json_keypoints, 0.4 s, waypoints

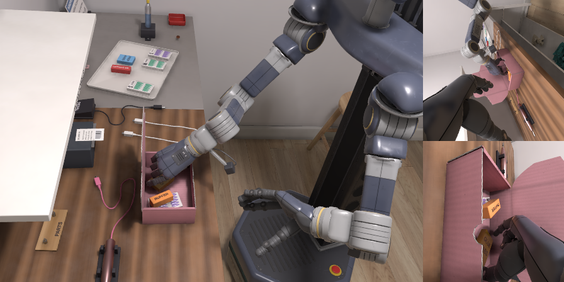R 589 6 30, 29 -50 -82, 86 50 0, 45, tips 14 6 124, 15 88 125, 7 43 72, -10 41 62, -22 40 56. L 477 332 184, 83 -15 -53, 17 99 0, 96, tips 15 12 123, 21 -106 124, 4 -106 125, -13 -107 122, -28 -104 102. Base. Camera 802 763 904, -31 -66 -68, -94 34 10
{"right": {"points": [555.0, 65.9, 128.7, 561.5, -10.1, 30.5, 617.3, 22.4, 30.3], "thumb": [14.5, 5.9, 124.3], "index": [14.8, 87.9, 125.3], "middle": [6.7, 43.1, 71.5], "ring": [-10.0, 40.8, 62.2], "little": [-21.7, 39.7, 56.0]}, "left": {"points": [376.6, 350.2, 248.0, 486.6, 389.6, 183.9, 466.6, 275.3, 184.3], "thumb": [15.0, 12.0, 123.1], "index": [21.1, -105.6, 124.2], "middle": [4.0, -106.2, 125.3], "ring": [-12.6, -106.9, 121.5], "little": [-28.1, -104.4, 102.2]}, "base": [0.0, 0.0, 0.000]}

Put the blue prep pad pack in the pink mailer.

{"right": {"points": [538.7, 26.5, 185.4, 548.4, -49.4, 87.5, 603.0, -14.8, 87.4], "thumb": [14.4, 6.3, 124.3], "index": [14.8, 88.2, 125.2], "middle": [6.7, 43.8, 73.2], "ring": [-9.9, 41.0, 65.0], "little": [-21.6, 39.7, 57.8]}, "left": {"points": [376.6, 350.2, 248.0, 486.5, 389.7, 183.9, 466.5, 275.4, 184.2]}, "base": [0.0, 0.2, 0.000]}
